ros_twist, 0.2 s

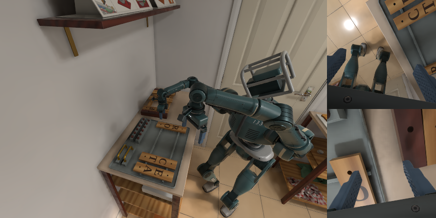R 375 -513 75, 0 0 -100, -73 -69 0, 68. L 479 -34 359, 0 0 -100, 0 -100 0, 110. Base. Camera 821 319 854, -38 -70 -60, -87 49 -1

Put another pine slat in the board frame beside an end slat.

right_twist: {linear: {x: 0.116, y: 0.139, z: 0.002}, angular: {x: -0.05, y: 0.01, z: -0.07}}
right_gripper: {position: 0.068}
left_twist: {linear: {x: 0.000, y: 0.000, z: 0.000}, angular: {x: 0.00, y: 0.00, z: 0.00}}
left_gripper: {position: 0.110}
cmd_vel: {linear: {x: 0.000, y: 0.000}, angular: {z: 0.00}}
